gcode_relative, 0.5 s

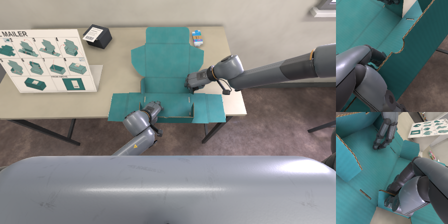R 515 -121 872, 21 5 -98, -1 100 5, 0, tips 15 36 123, 24 50 125, 6 51 123, -13 51 120. L 383 59 817, 3 0 -100, -93 36 -3, 96, tips 17 9 122, 29 -106 124, 6 -107 124, -18 -107 121. Base. Head 0 65. Camera 107 0 1485, 42 0 -91, 0 -100 0

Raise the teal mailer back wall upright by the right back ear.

T1 G91 G1 X-26.0 Y1.4 Z-15.1 A-2.1 B-8.7 C-0.6 S0.0
T2 M100 (middle) 0.0 1.0 1.3
